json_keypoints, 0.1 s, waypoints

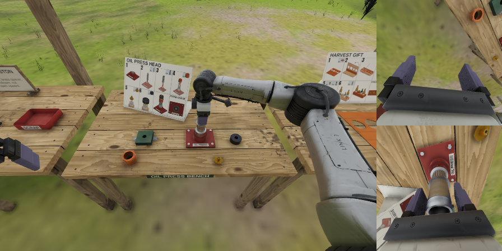R 572 -403 942, 0 0 -100, -78 62 0, 60. L 552 160 1127, 7 -8 -99, -7 -99 8, 94. Base. Head -38 47. Camera 223 -49 1407, 54 -42 -73, -62 -79 0
{"right": {"points": [571.9, -402.7, 1061.6, 603.2, -427.7, 941.6, 540.5, -377.8, 941.6]}, "left": {"points": [543.7, 169.4, 1246.1, 548.5, 103.1, 1131.1, 556.1, 216.5, 1122.5]}, "base": [0.0, 0.0, 0.000], "head": [-0.666, 0.815]}

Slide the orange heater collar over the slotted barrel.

{"right": {"points": [572.0, -402.8, 1084.6, 615.5, -437.3, 964.6, 528.4, -368.3, 964.6]}, "left": {"points": [543.3, 169.7, 1246.2, 548.2, 103.4, 1131.2, 555.8, 216.8, 1122.6]}, "base": [-0.1, 0.0, 0.000], "head": [-0.655, 0.818]}
